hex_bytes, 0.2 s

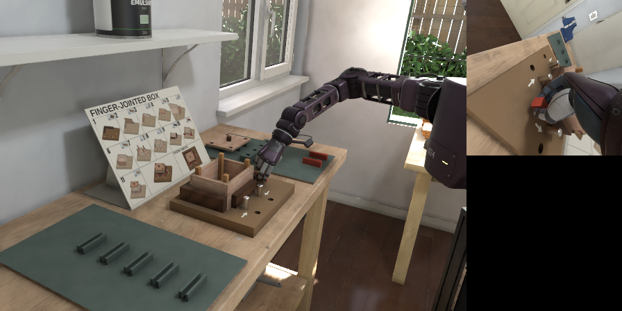R 118 486 1067, -31 94 14, -41 0 -91, 15, tips 13 24 105, 20 51 105, 5 51 105, -8 34 51, -18 34 47. Base. Camera 549, 2 37 93, 100 -5 0

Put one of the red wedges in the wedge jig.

8018038107FB7E2802FFF8038387F98027E47FD8017E57FB80180E7F1800800800800800800
